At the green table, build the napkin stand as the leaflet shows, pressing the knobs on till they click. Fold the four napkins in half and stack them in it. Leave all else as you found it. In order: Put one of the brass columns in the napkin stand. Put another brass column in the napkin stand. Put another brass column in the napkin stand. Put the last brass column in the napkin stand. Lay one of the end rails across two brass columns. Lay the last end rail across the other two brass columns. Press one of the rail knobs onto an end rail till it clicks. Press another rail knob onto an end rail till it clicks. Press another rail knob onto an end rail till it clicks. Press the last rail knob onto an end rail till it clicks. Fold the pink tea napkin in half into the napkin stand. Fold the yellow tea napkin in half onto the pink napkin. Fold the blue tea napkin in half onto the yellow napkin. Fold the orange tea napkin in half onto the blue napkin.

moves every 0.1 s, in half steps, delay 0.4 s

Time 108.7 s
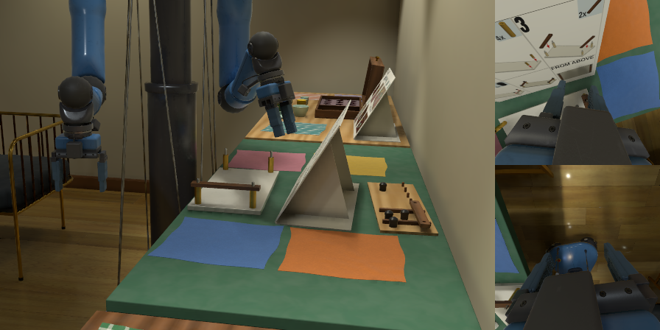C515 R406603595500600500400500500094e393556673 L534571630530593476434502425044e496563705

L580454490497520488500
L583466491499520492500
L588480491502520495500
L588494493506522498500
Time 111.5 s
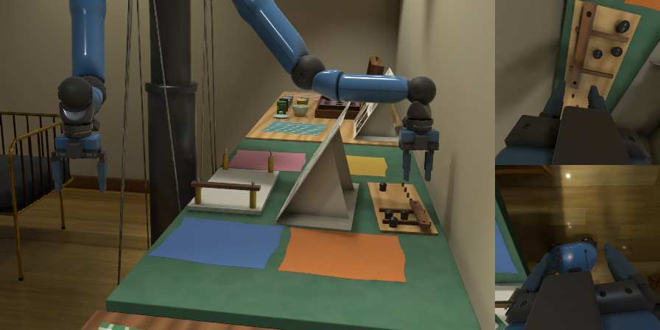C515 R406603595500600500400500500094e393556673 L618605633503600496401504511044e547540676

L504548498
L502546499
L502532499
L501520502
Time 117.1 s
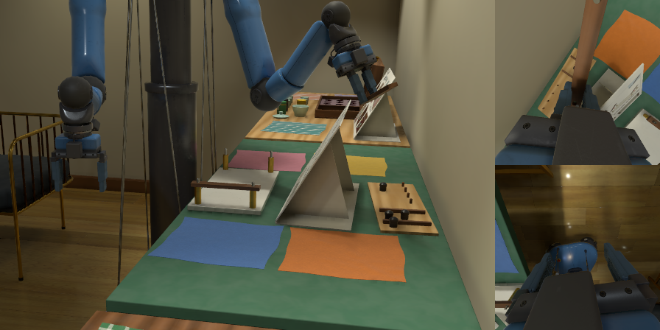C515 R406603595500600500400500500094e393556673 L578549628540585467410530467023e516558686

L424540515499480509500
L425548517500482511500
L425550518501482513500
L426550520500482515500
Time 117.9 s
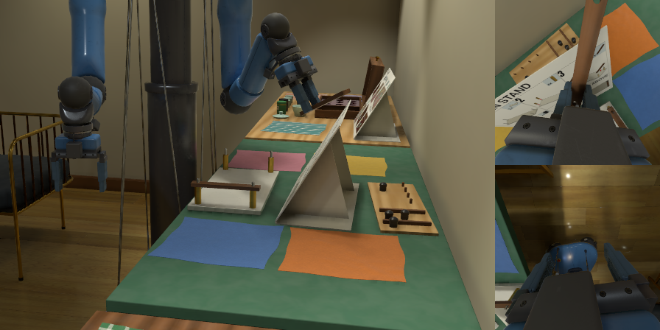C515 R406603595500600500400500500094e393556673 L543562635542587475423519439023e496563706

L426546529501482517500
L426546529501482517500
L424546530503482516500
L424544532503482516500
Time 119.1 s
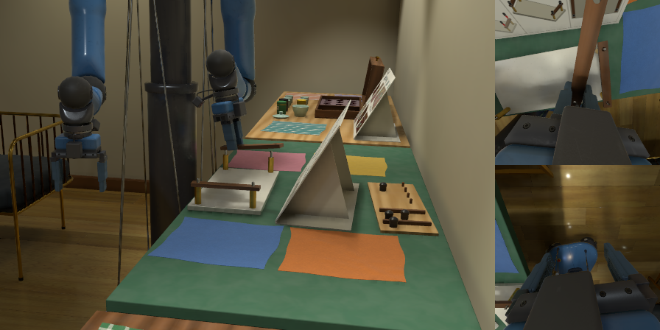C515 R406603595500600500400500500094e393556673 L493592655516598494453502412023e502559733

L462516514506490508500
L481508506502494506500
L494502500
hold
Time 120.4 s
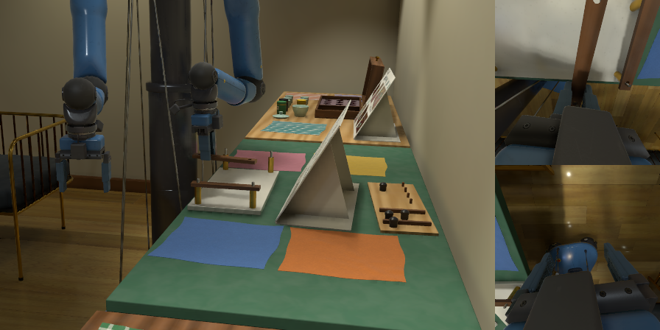C515 R411604600500600501400500497094e396556680 L479600669506600503469505405023e508559741

B446509526
B453508523
B463507518
B475505512
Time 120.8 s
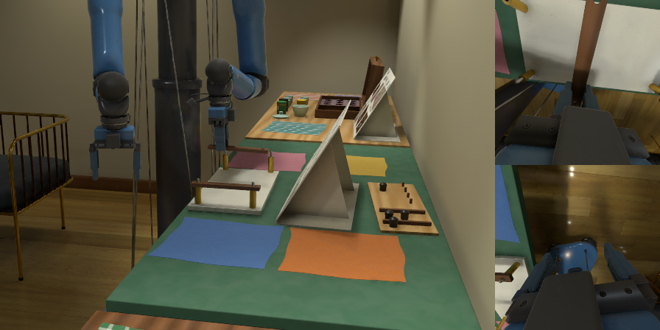C515 R426603626500600500401500489094e404556701 L489600700505600502477504403023e511559771

B488502506
hold
hold
hold
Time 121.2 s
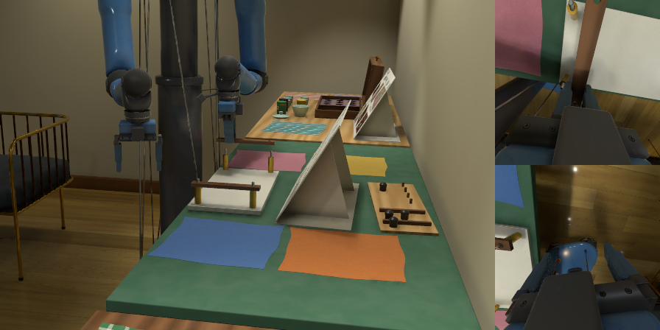C515 R434603643500600499401500484094e409556717 L493600720505600503483503402023e511559793

hold
hold
hold
hold
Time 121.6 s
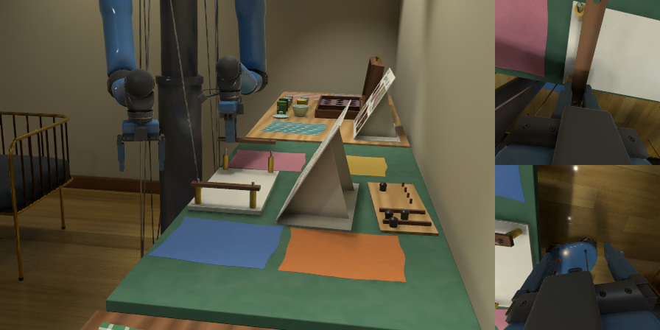C515 R434604641500600500401500483094e409556717 L493600719505600504483504402023e511559793

hold
hold
hold
hold
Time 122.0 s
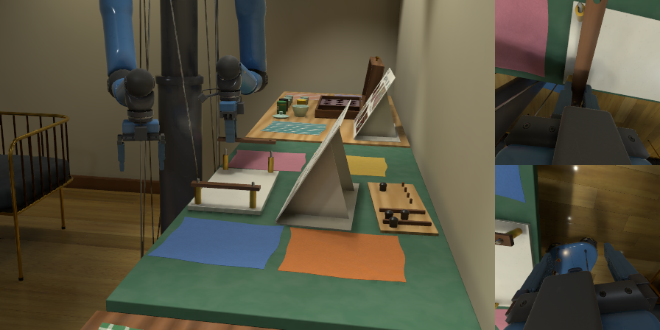C515 R435603643500600500401500483094e409556717 L493600721505600503483504402023e511559793

hold
hold
hold
L500500500
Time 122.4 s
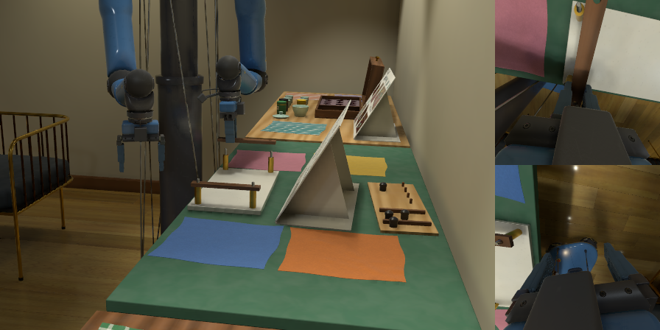C515 R434603642500600500401500483094e409556717 L493600720505600503483504402023e511559793

L502502504
L503504507
L503508512
L504510516
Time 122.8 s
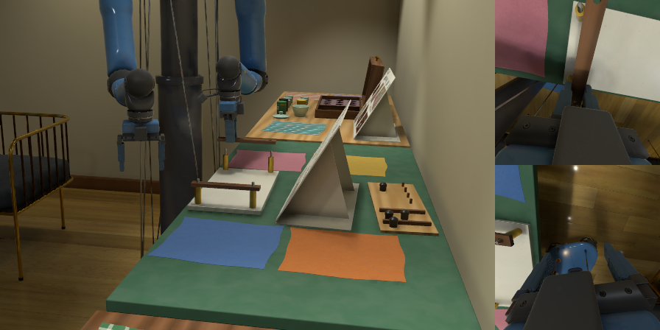C515 R434603642500600500401500483094e409556717 L493600720505600503483504402023e511559794

L504512516
L504514514498502501500
L502514510
L501512508
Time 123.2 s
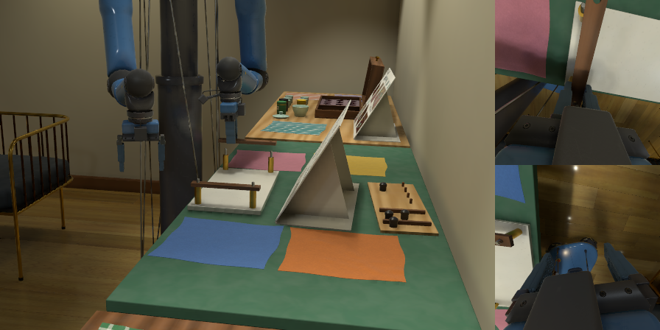C515 R434603642500600500401500483094e409556717 L494602723505600503483504402023e512558796

L500510506
L500508504
hold
L500500500
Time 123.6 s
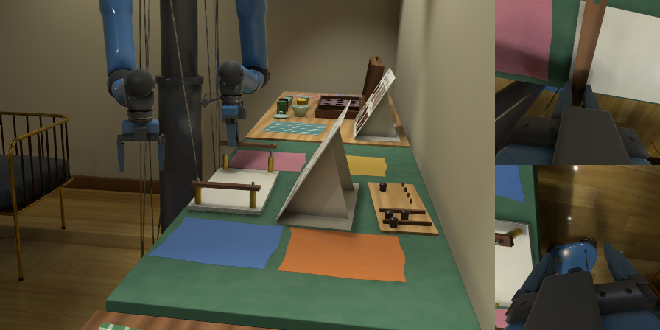C515 R434603642500600500401500483094e409556717 L494605725505600502482503402023e513556800

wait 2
L500500500
L500504500
L500508500
L500510500
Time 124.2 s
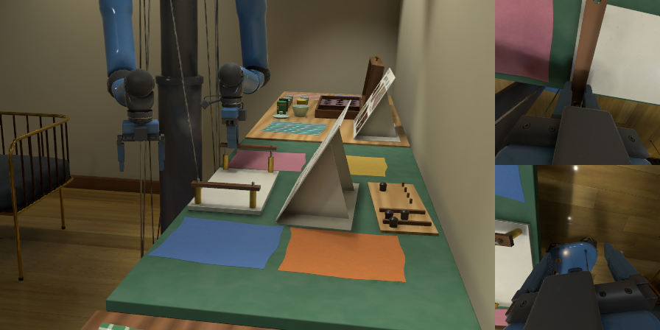C515 R434603642500600500401500483094e409556717 L494606725504600502482503402023e513556801

L500510500
L500510500
L501510502502500499500
L501510502
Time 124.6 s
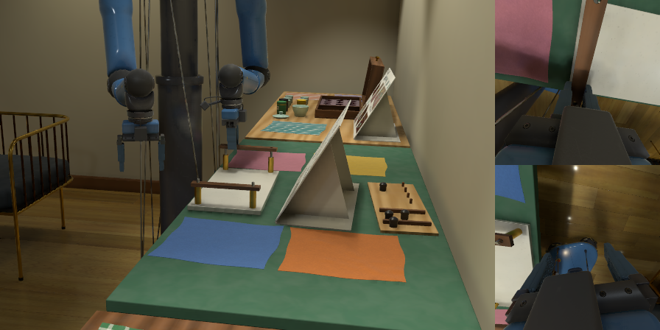C515 R434603642500600500401500483094e409556717 L494607725505600502482503402023e513556801

L500510500
L500510500
L500508500
L500508500
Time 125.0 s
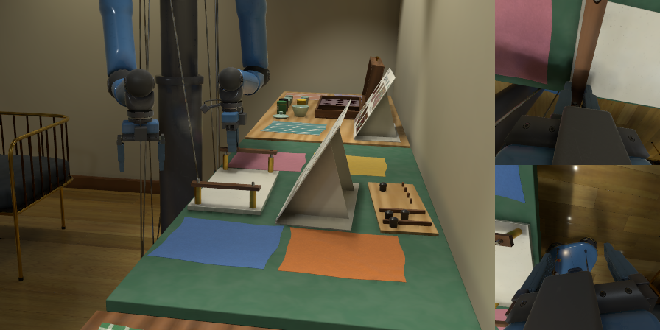C515 R434603642500600500401500483094e409556717 L495610726505600503482504402023e513556801

L500510500
hold
L500500500
hold
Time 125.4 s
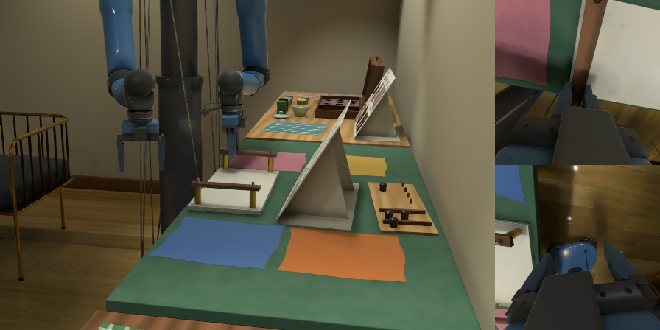C515 R434603642500600500401500483094e409556717 L495612726505600503482504402023e513556801

L500500500
hold
hold
hold
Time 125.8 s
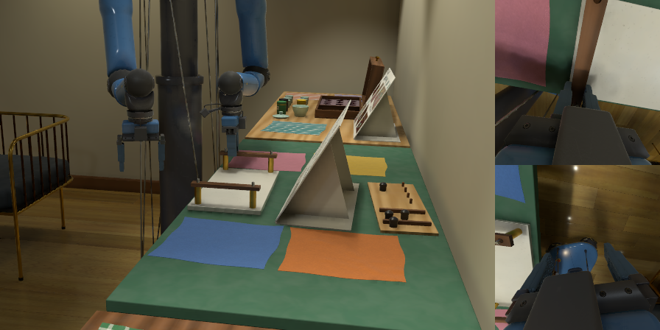C515 R434603642500600500401500483094e409556717 L495612725505600503482504402023e513556801

L501500502500500500521
hold
hold
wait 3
L498498501
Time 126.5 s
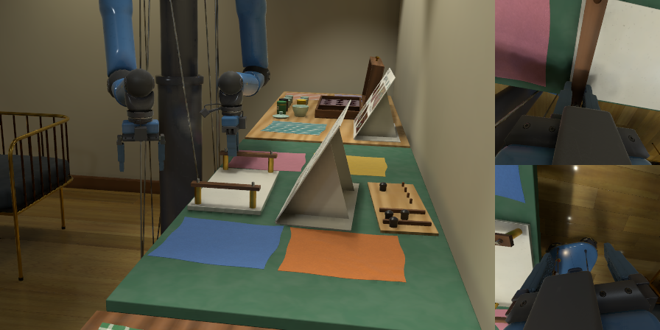C515 R434603642500600500401500483094e409556717 L495612726505600503482504402023e513556801

L498492501
L500482500
L500464500
L500450500
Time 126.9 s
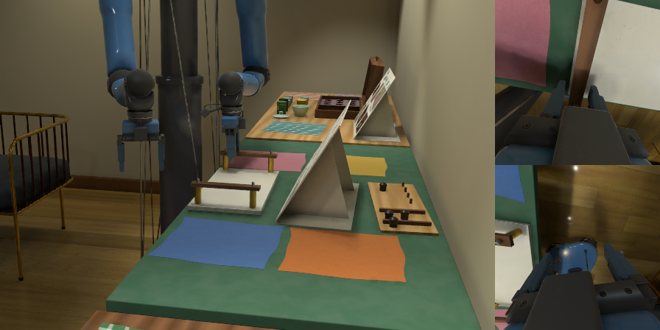C515 R434603642500600500401500483094e409556717 L495612726505600503482504402044e513556801

L500464500
L500488500
L500498500
hold
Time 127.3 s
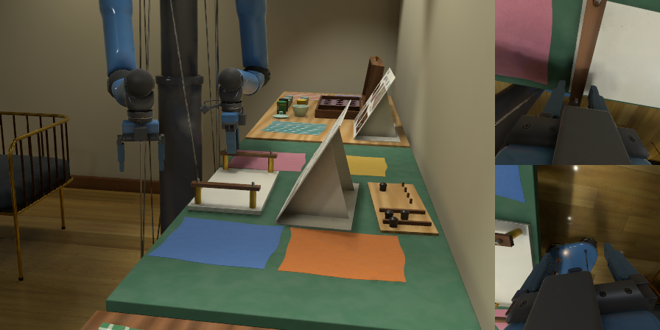C515 R434603642500600500401500483094e409556717 L494607726505600503482504402044e513556800

L502500499
L520496496500506500500
L541492489502516499500
L563488484502524499500
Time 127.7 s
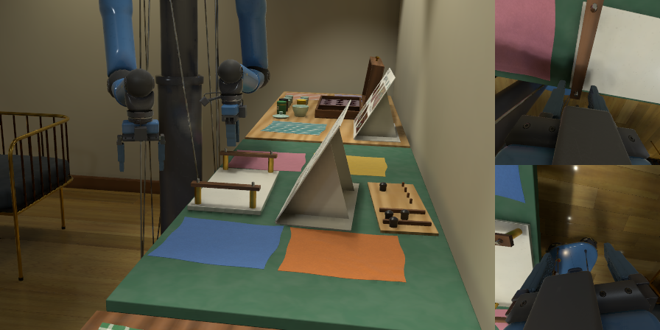C515 R434603642500600500401500483094e409556717 L494603726505600503482504402044e513556800

L579486482502530499500
L586486483504532498500
L588488482504534498500
L588490482502534499500
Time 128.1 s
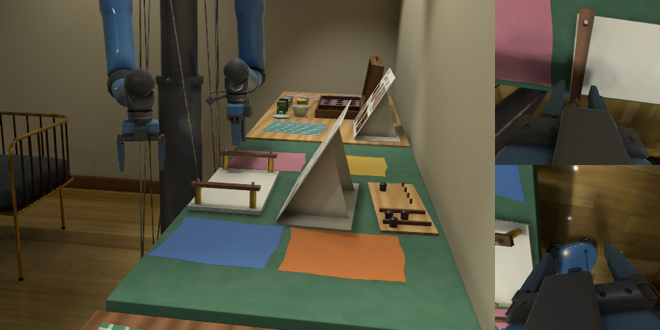C515 R434603642500600500401500483094e409556717 L503602723505600503471505404044e507557800

L589490484501532497500
L590492488503534497500
L589492491504534498500
L586492494502534499500
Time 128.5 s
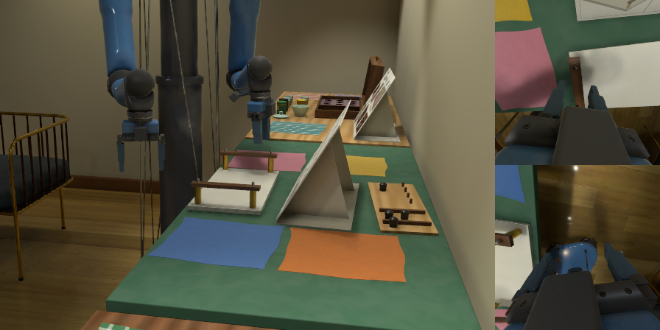C515 R434603642500600500401500483094e409556717 L522599719506600504448506415044e497559792

L584492499500534500500
L581492507498532501500
L576492516494532500500
L572494522491532499500
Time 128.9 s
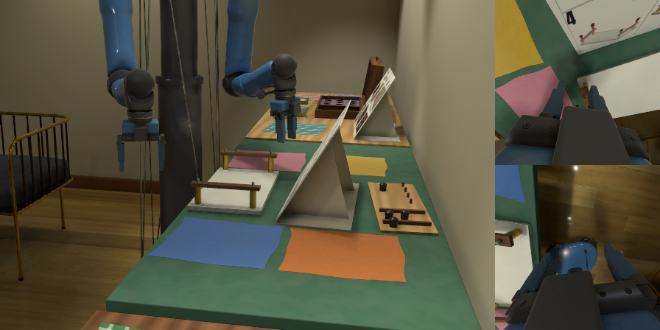C515 R434603642500600500401500483094e409556717 L542597717507600504428508431044e496562780

L567498524489530500500
L562502519485530500500
L564506512481528497500
L564512501481526497500
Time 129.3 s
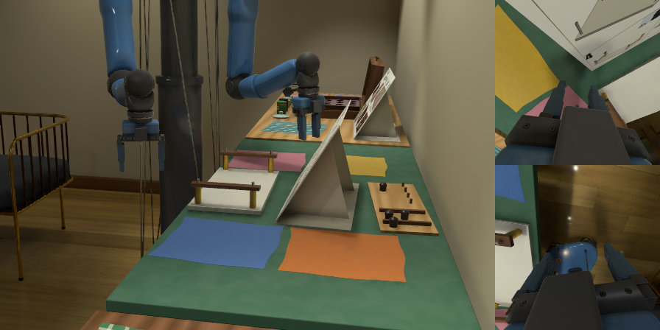C515 R434603642500600500401500483094e409556717 L559596720506600498413504450044e499562772

L563516491480526498500
L565520479478524499500
L567524468477522497500
L565526453477522497500
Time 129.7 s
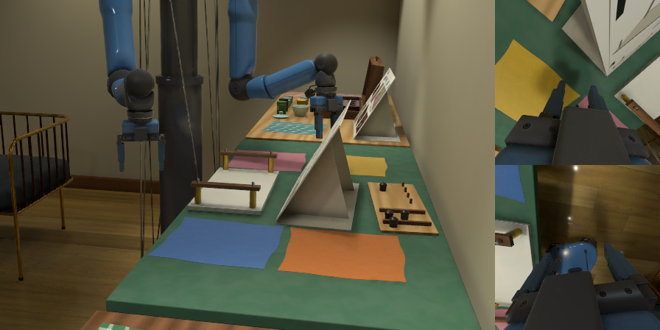C515 R434603642500600500401500483094e409556717 L573598723504598483405499470044e503563768

L562526441480522498500
L556526431481520497500
L551526424481516497500
L545524420484514498500
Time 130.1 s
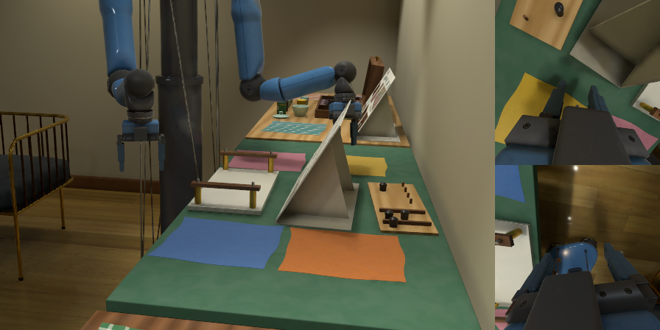C515 R434603642500600500401500483094e409556717 L588603716501594466401497488044e514562764

L540522420486514497500
L535520424488514497500
L530518433490510498500
L522514445493508499500
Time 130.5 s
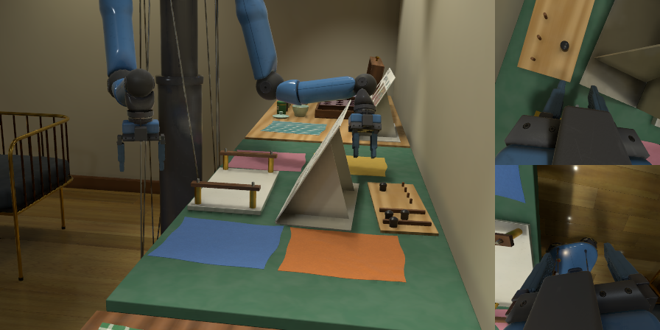C515 R434603642500600500401500483094e409556717 L600609700496588453400497502044e528559758

L516510461495506498500
L508506477
hold
L498498501
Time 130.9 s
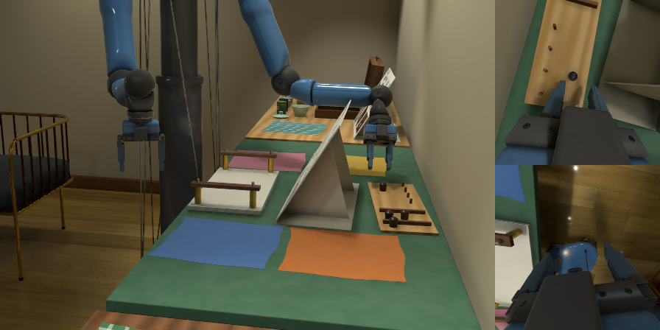C515 R434603642500600500401500483094e409556717 L607613685493585447401499511044e539554751

hold
hold
hold
L500504496
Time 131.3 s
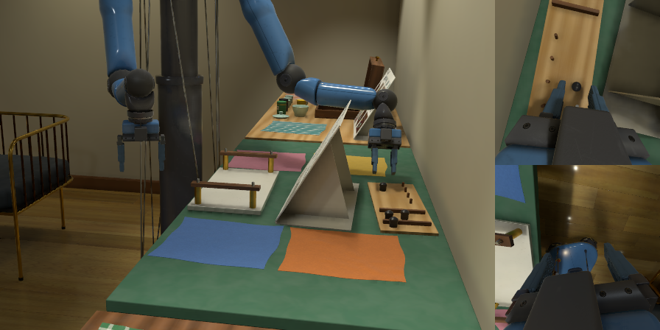C515 R434603642500600500401500483094e409556717 L608614682493584446401500512044e541553749

L499510492
L500516489
L500522489
L499524492
L500524494
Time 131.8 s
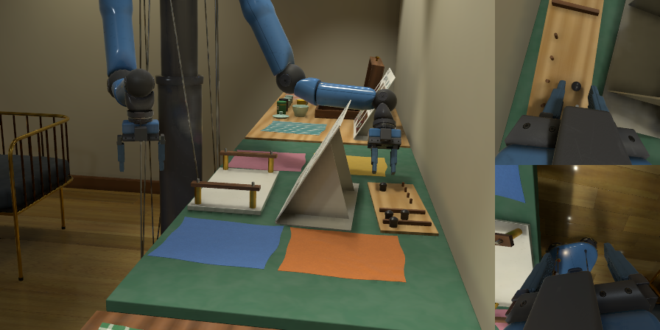C515 R434603642500600500401500483094e409556717 L608615682493584446401500512044e541553749

L500522494
L498520496
L499516498
L500510500
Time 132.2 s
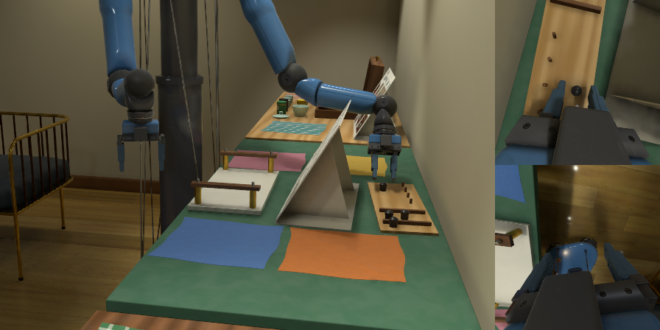C515 R434603642500600500401500483094e409556717 L608620680493584446401500512044e543551747

L500504500
hold
hold
L500498500498502501460
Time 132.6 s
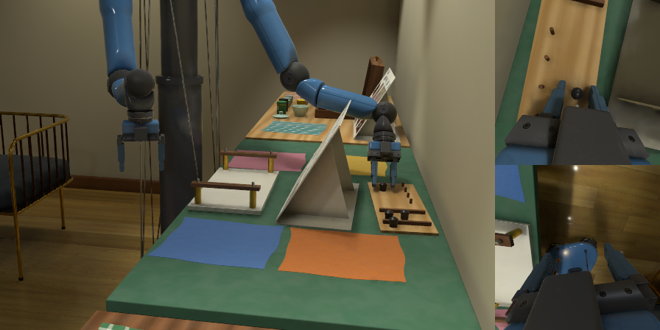C515 R434603642500600500401500483094e409556717 L608624679493584446401500512044e544550746

L500500500498502501460
L500500500499500498460
hold
L498498501500500500470
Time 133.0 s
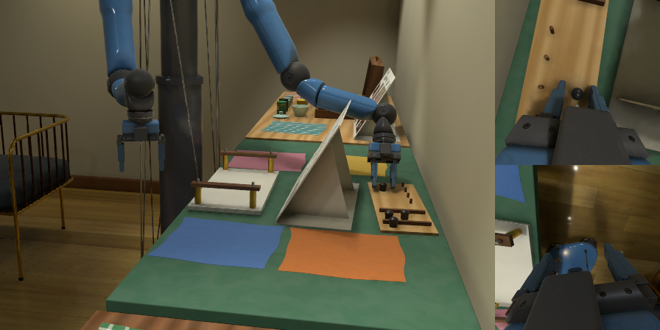C515 R434603642500600500401500483094e409556717 L607624679493584446401500513044e544550746

hold
hold
hold
hold
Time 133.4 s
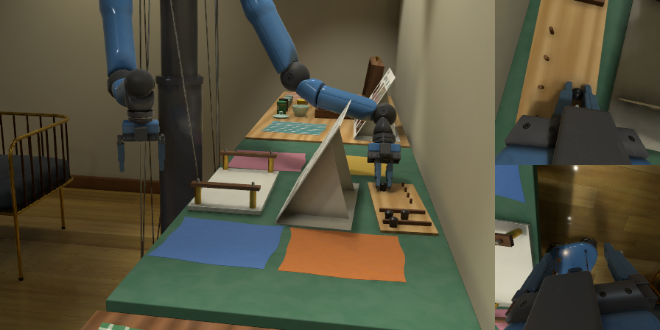C515 R434603642500600500401500483094e409556717 L607624679493584445401500513021e544551746

hold
L500494500
L500484500
L500474500
L498468505
L491472521504496500500
L483478542507492501500
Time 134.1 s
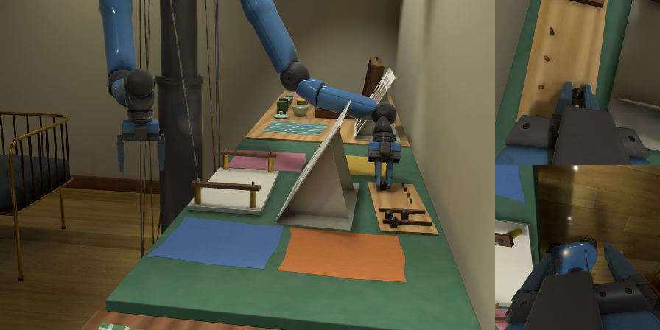C515 R434603642500600500401500483094e409556717 L607623679493584446401500513021e544551747

L473480564510488502500
L466476579512486503500
L461472584514486503500
L461472584516484502500
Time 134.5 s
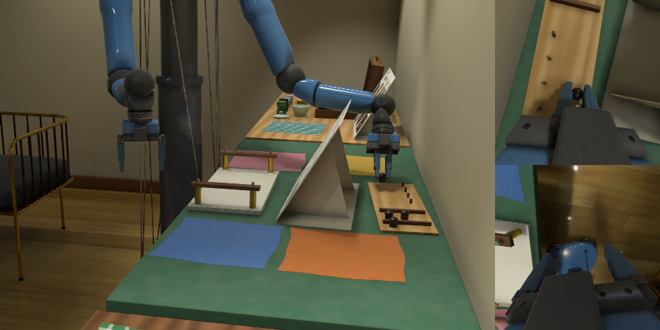C515 R434603642500600500401500483094e409556717 L606617684495585448400500510021e538554750

L459472582516482502500
L454470580518482501500
L446468573520482502500
L441466566522480501500
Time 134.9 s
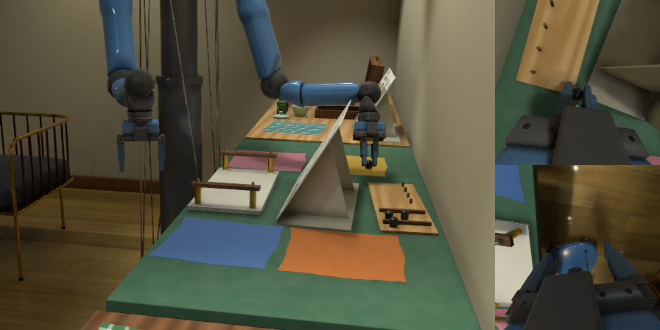C515 R434603643500600500401500483094e409556717 L598611702499590457400498498021e525560759

L437466552523478499500
L433468537525478498500
L430470519527478497500
L427472502524478496500
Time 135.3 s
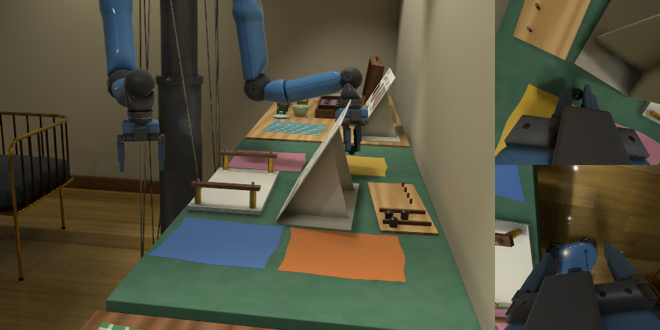C515 R434603642500600500401500483094e409556717 L586603718504595470402499482021e511562765

L425476486522478495500
L421482472518476492500
L419490467509476490500
L417498468499476487500
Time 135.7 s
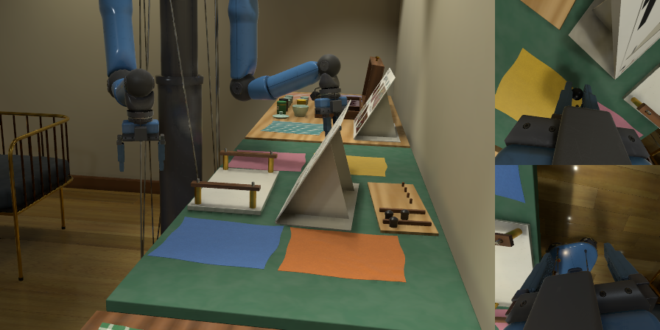C515 R434603642500600500401500483094e409556717 L571596723511599491406507466021e500563770

L420506475488478488500
L425510486477482488500
L436512497471486488500
L445514504467490490500
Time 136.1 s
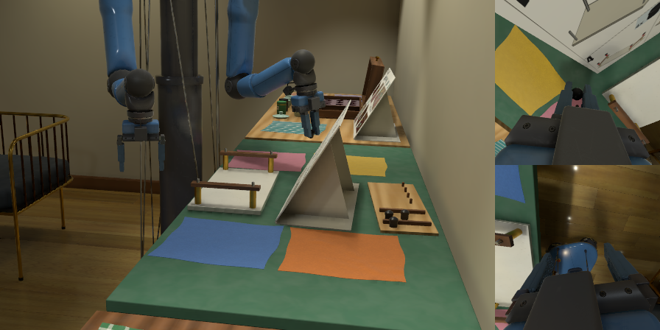C515 R434603642500600500401500483094e409556717 L553594717520598501415518450021e497562778

L450516506468492492500
L454516509468492492500
L460514508468492492500
L464512508473494492500
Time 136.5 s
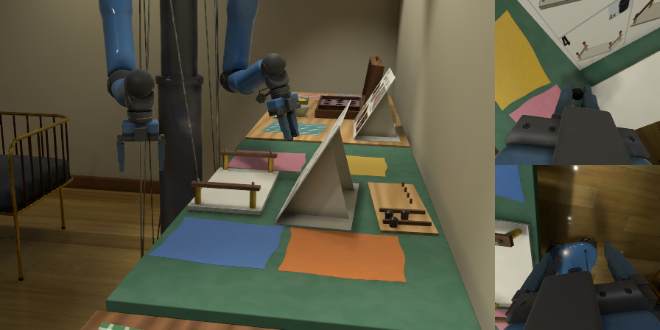C515 R434603642500600500401500483094e409556717 L538596716530594485424514437021e492557797

L473508507481496495500
L481506506486498497500
L491504504491498499500
hold
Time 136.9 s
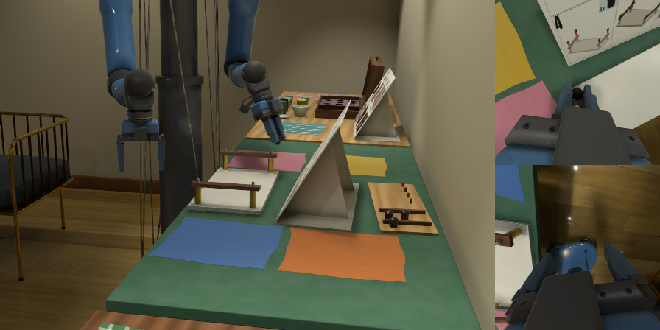C515 R434603642500600500401500483094e409556717 L529599718537587467428504431021e499548817

hold
L500504500
L500508500
L500510500
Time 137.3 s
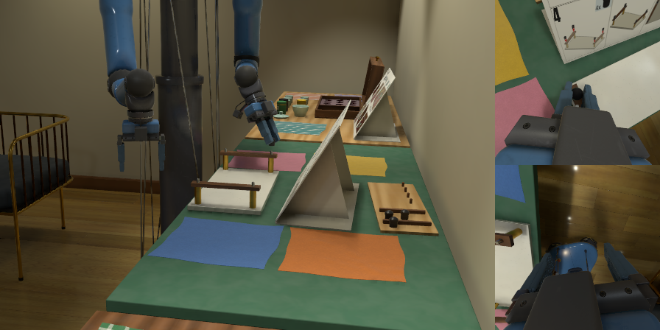C515 R435603642500600500401500483094e409556717 L527600719539584461429500429021e504545821

L500510500
L498510501
L498510501
hold
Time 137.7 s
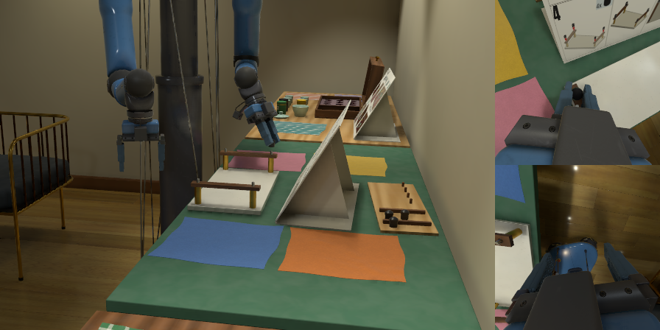C515 R434603642500600500401500483094e409556717 L527602719539584461429500429021e504546821

hold
hold
L501502502
L501504502
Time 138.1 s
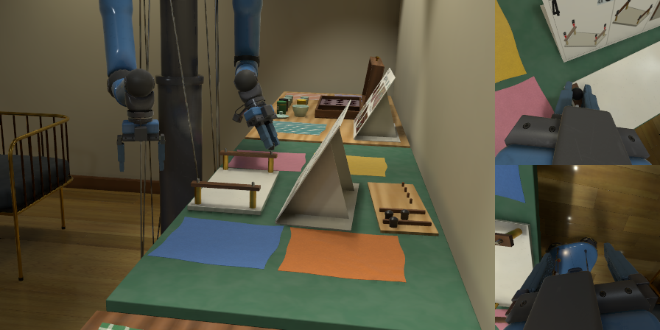C515 R434603642500600500401500483094e409556717 L526604719539584461429500429021e504546821

L500506500
L500506500
L500506500
L500506500
L500506500
